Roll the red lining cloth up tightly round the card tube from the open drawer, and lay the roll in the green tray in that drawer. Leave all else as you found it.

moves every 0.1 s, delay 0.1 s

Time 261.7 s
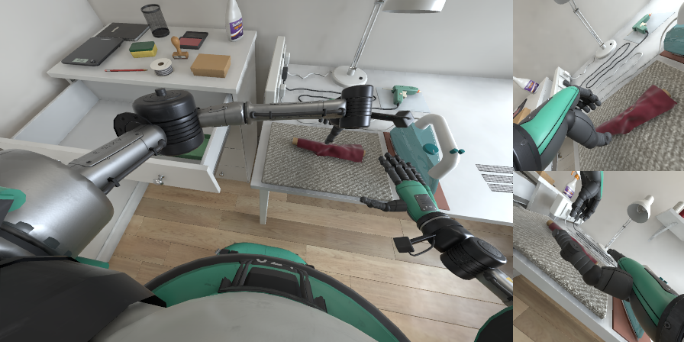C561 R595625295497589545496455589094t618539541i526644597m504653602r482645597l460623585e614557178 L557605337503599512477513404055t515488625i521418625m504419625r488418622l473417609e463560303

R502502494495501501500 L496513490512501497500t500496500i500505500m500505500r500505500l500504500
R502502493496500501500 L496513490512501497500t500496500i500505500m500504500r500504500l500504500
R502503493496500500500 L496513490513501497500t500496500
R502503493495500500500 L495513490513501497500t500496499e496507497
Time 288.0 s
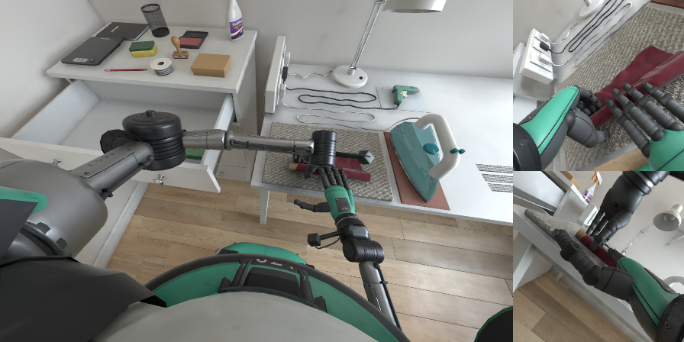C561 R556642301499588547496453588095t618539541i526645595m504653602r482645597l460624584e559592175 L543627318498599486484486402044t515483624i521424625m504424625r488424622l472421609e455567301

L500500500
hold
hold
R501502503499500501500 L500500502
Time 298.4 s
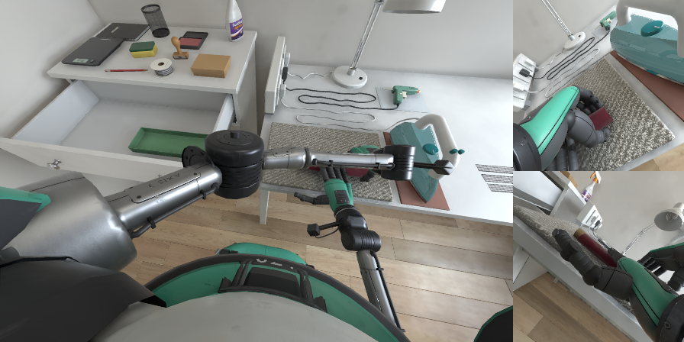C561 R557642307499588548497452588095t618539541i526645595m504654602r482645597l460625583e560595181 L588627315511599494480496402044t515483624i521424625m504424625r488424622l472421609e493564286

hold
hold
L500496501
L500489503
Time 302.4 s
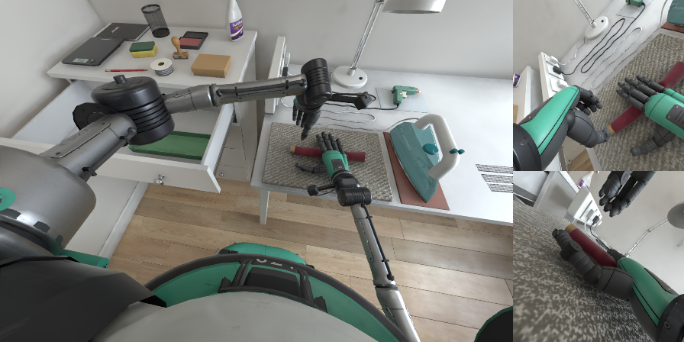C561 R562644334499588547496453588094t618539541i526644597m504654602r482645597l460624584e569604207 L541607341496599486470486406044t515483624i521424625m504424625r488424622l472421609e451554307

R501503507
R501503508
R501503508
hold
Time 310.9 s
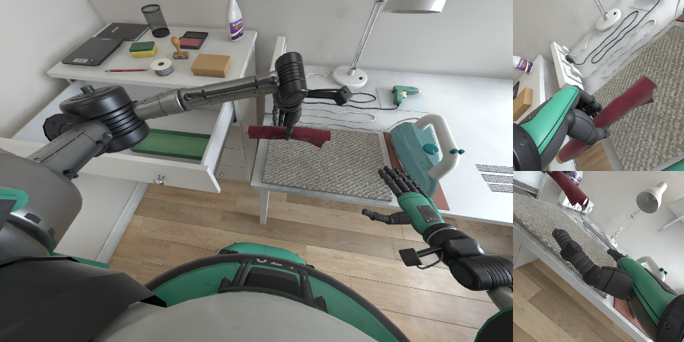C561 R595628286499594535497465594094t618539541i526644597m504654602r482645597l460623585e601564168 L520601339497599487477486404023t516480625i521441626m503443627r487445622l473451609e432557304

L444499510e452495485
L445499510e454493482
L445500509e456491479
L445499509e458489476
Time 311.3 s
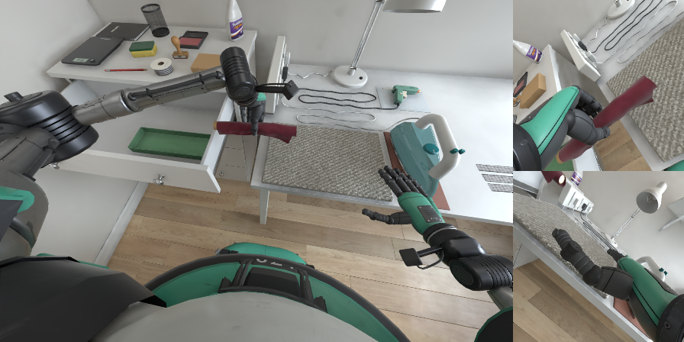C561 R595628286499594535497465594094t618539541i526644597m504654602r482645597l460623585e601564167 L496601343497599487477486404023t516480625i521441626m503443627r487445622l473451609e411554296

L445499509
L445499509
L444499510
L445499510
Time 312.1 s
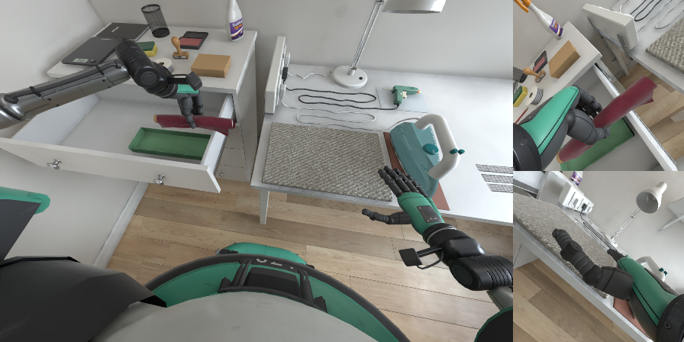C561 R595628286499594535497465594094t618539541i526644597m504654602r482645597l460623585e601564168 L449601352497599486477486404023t516480625i521441626m503443627r487445622l473451609e386543273

L451512513502500500500
L455519515504499500500
L460524514504499499500
L465526513505500499500
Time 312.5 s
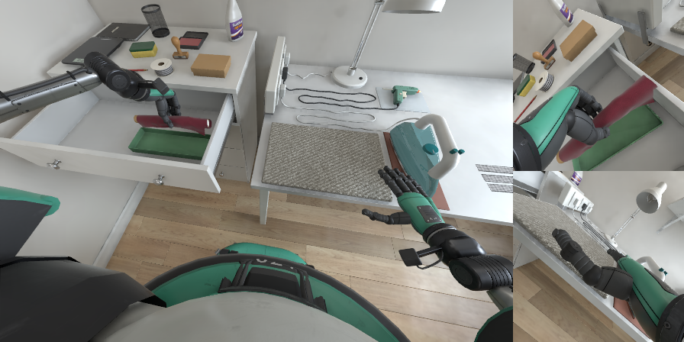C561 R595628286499594535497465594094t618539541i526644597m504654602r482645597l460623585e601564168 L429609358498600490477490403023t516480625i521441626m503443627r487445622l473451609e383541267

L474528511506500499500
L483530508506500499500
L490531506506500499500
L494529505507500499500e502505503
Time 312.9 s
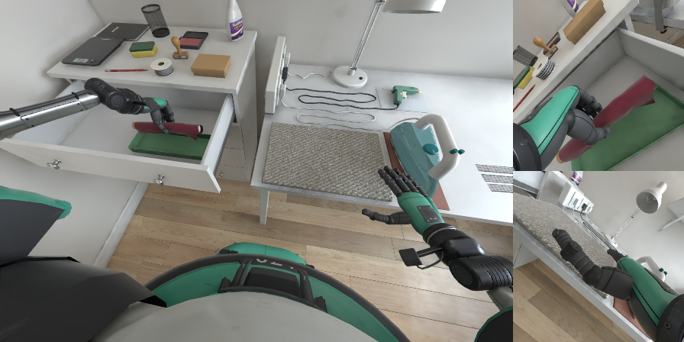C561 R595628286499594535497465594094t618539541i526644597m504654602r482645597l460623585e601564168 L420622362500600499477499403023t516480625i521441626m503444627r487445622l473451609e383544266

L497517503
L499505501
hold
hold
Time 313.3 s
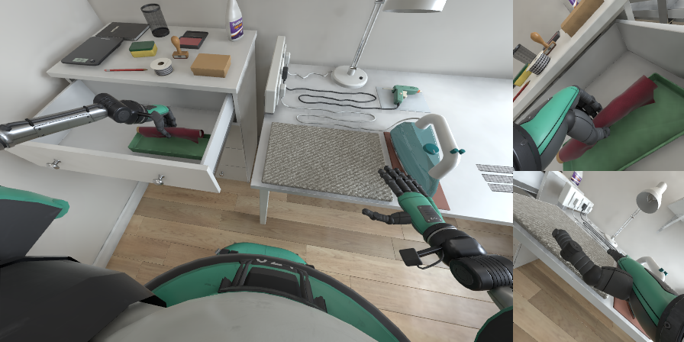C561 R595628286499594535497465594094t618539541i526644597m504654602r482645597l460623585e601564168 L419626363501600503477503403023t516480625i521441626m503444627r487444622l473451609e383545267

hold
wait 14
L499508496502499499500
L499517492504499499500
L499519489505499499500
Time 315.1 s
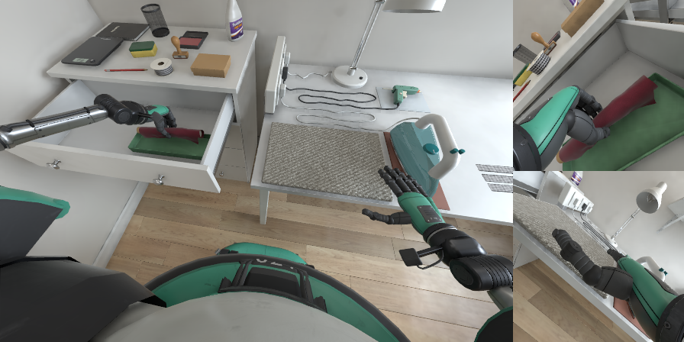C561 R595628286499594535497465594094t618539541i526644597m504654602r482645597l460623585e600564167 L419629362501600504478505403023t516480625i521441626m503444627r487444622l473451609e383545266

L499514490505499499500
L499510491504500499500
L499508492504500499500
L499507493504500499500
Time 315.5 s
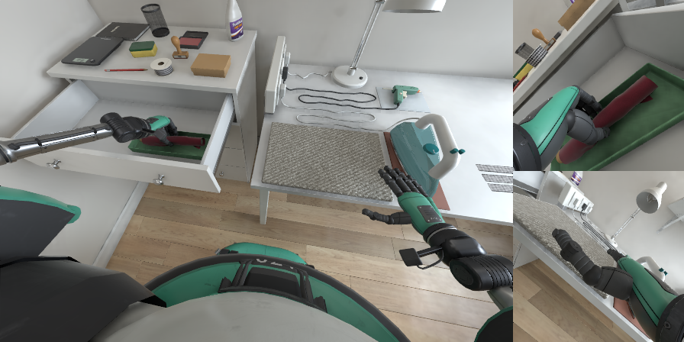C561 R595628286499594535497465594094t618539541i526644597m504654602r482645597l460623585e601564168 L419635358503599511479512403023t516480625i521441626m503444627r487444622l473451609e382546263

L499506493
L500502496501500500500
L500500499501500500500
hold
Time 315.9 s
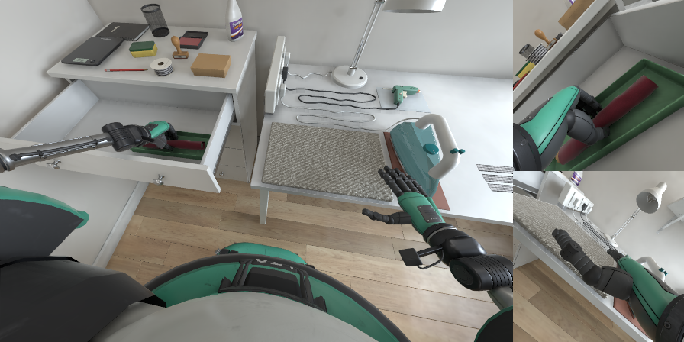C561 R595628286499594535497465594094t618539541i526644597m504654602r482645597l460623585e601564168 L419636356503599515479515403023t516480625i521441626m503444627r487444622l473451609e382546262

hold
hold
Lt500483497i500504498m501503498r500496500l498494501
Lt499494498i500492499m501491499r500488501l497482502
Lt499503499i500483499m500482498r500484500l499473500
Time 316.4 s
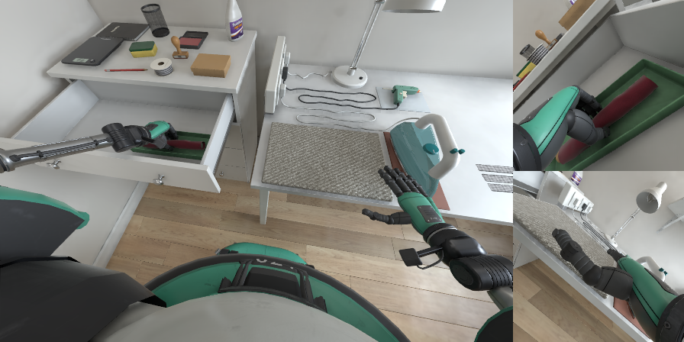C561 R595628286499594535497465594094t618539541i526644597m504654602r482645597l460623585e601564168 L418636356503599515479515403024t516478625i521438626m503440627r487440622l471444611e382546262

Lt499507499i500486499m501482498r500482500l501478499
Li500488500m501487499l502489499
Lr500493500l502494499
Lm500498500
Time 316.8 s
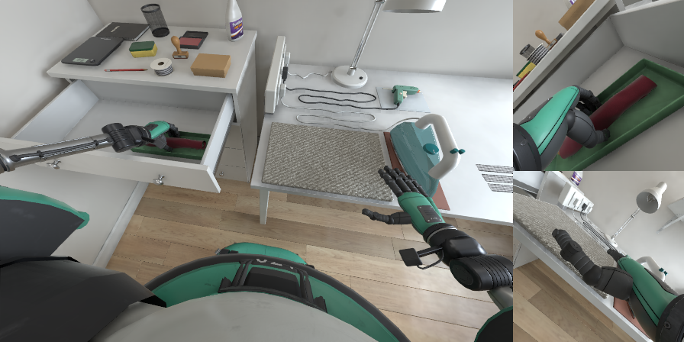C561 R595628286499594535497465594094t618539541i526644597m504654602r482645597l460623585e601564168 L418636356503599515479515403047t515484624i521422626m504422625r487422622l472422610e382546262

hold
Ll500499500
hold
hold
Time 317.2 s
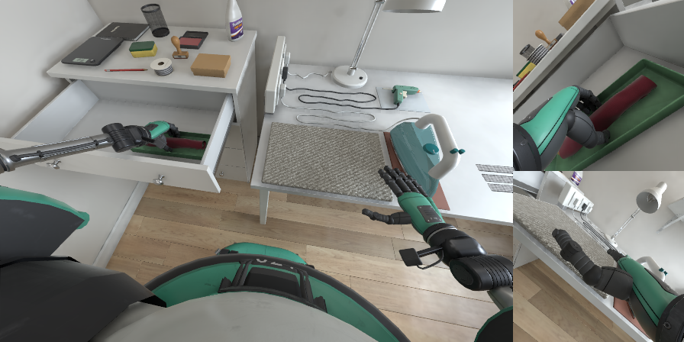C561 R595628286499594535497465594094t618539541i526644597m504654602r482645597l460623585e601564168 L418636356503599515479515403048t515485624i521421626m504422625r487421622l473419609e382546262

L500498500
L500494500
L500489500
L500483499
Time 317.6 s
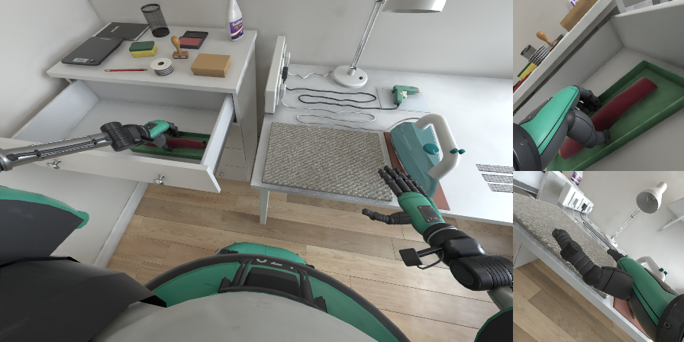C561 R595628286499594535497465594094t618539541i526644597m504654602r482645597l460623585e601564167 L418634356503599515479515403048t515485624i521421626m504422625r487421622l473419609e381544262

L500476499
L499470497
L499465493
L499459489
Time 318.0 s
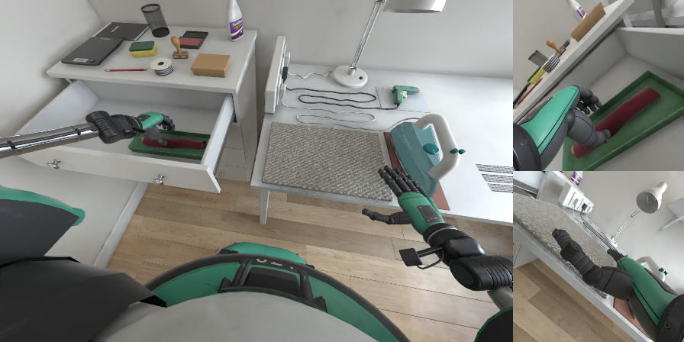C561 R595628286499594535497465594094t618539541i526644597m504654602r482645597l460623585e601564167 L418622355503599515479516403048t515485624i521421626m504422625r487421622l473419609e379537257

L498456485
L497459480
L497465476i500501500
L497471474
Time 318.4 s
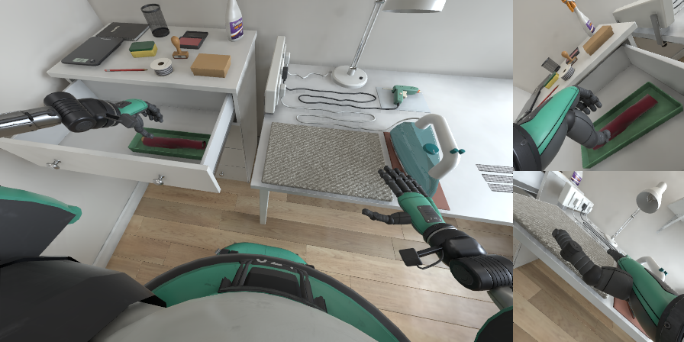C561 R595628286499594535497465594094t618539541i526644597m504654602r482645597l460623585e601564168 L417606348503599515479516403048t515485624i521421626m504422625r487421622l473419609e377528249

L496477471
L496481469e503475468
L496483469
L497489480
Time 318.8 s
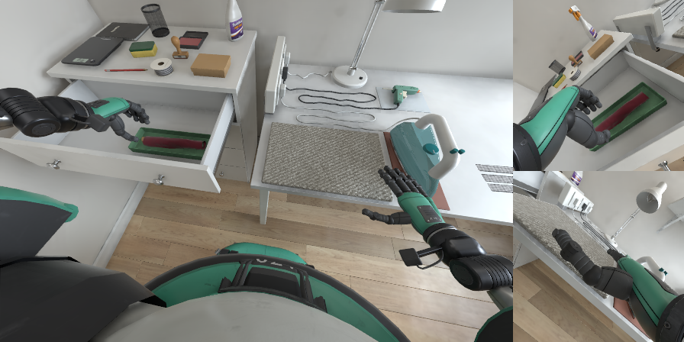C561 R595628286499594535497465594094t618539541i526644597m504654602r482645597l460623585e601564168 L415595333503599515479516403048t515485624i521422626m504422625r487421622l473419609e378514233

hold
hold
hold
hold
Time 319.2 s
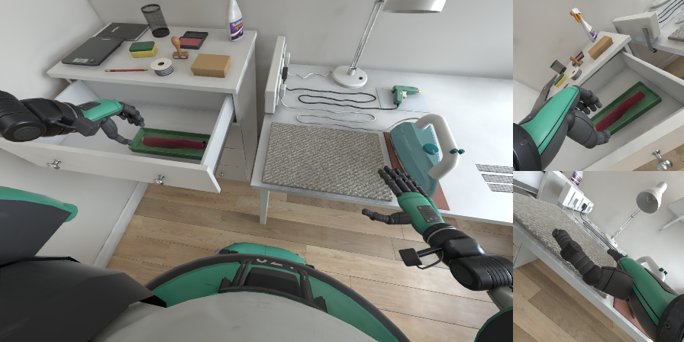C561 R595628286499594535497465594094t618539541i526644597m504654602r482645597l460623585e601564167 L415594332503599515479515403048t515485624i521422626m504422625r487421622l473419609e379512232

hold
hold
hold
hold
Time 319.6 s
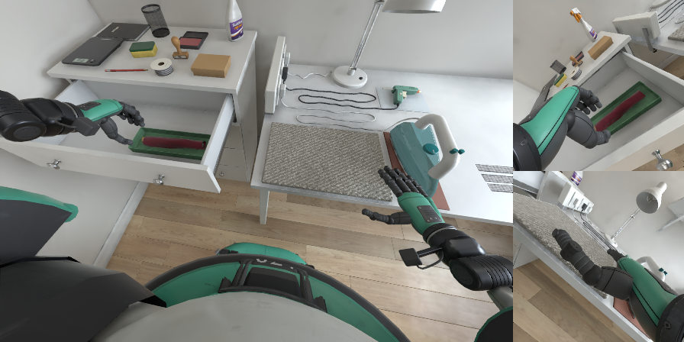C561 R595628286499594535497465594094t618539541i526644597m504654602r482645597l460623585e601564168 L415594332503599515479515403048t515485624i521422626m504422625r487421622l473419609e379512232

hold
hold
hold
hold
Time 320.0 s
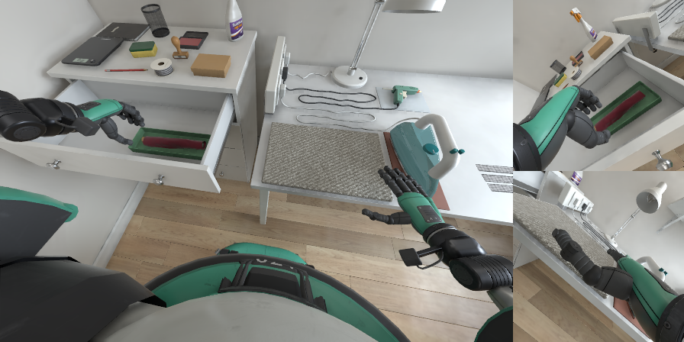C561 R595628286499594535497465594094t618539541i526644597m504654602r482645597l460623585e601564168 L415594332503599515479515403048t515485624i521422626m504422625r487421622l473419609e379512232

hold
hold
hold
hold
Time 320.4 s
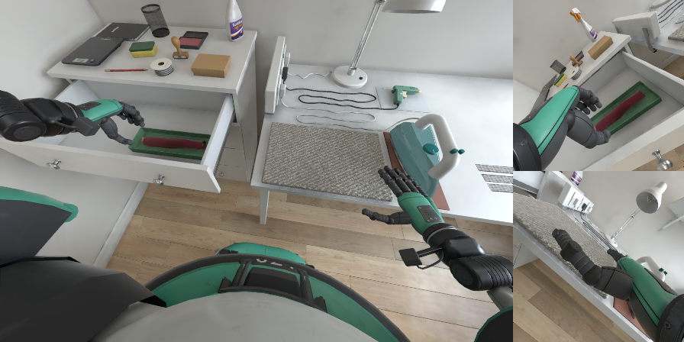C561 R595628286499594535497465594094t618539541i526644597m504654602r482645597l460623585e601564168 L415594332503599515479515403048t515485624i521422626m504422625r487421622l473419609e379512232

done
